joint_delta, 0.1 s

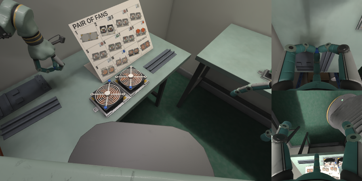R joints 109 80 -90 137 -118 125 91, 297 -355 195, 0 0 -100, -24 97 0, 142, tips 0 -82 147, 71 41 147, -71 41 147. L joints 88 63 -86 93 -128 112 -106, 491 418 109, 0 0 -100, -16 -99 0, 8, tips 0 12 132, 11 -5 131, -11 -6 131. Torso joints 319. Base. Camera 97 6 543, 57 5 -82, 8 -100 0

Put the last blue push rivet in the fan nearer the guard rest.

R495500505500499501499500 L483449523577488517618492t500496498i496504497m504503498 B500500500
